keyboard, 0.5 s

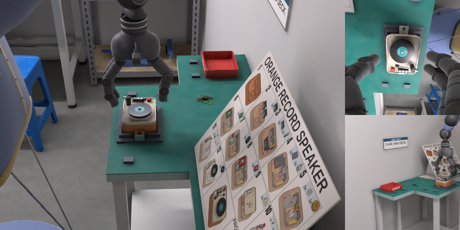R -81 609 915, 1 100 -1, -100 1 -4, 95, tips 0 -59 176, 15 58 178, -15 58 178. Camera 1505, 0 59 81, 100 0 0

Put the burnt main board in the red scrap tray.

> d3 r8 w1 q2 x4 thumb 0 5 0 index 0 -5 0 middle 0 -4 0
